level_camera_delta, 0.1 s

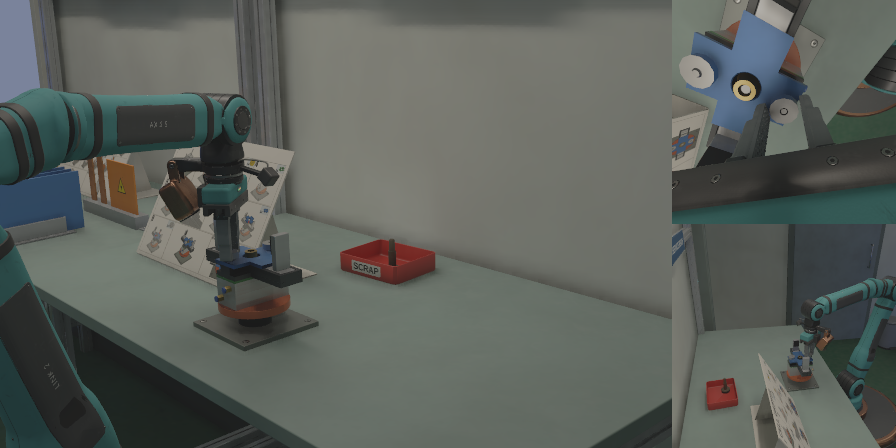R -197 433 1449, 0 100 0, -17 0 -99, 34. Camera 584, -1 26 96, 100 4 0

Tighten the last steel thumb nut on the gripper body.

R501500500500438500500
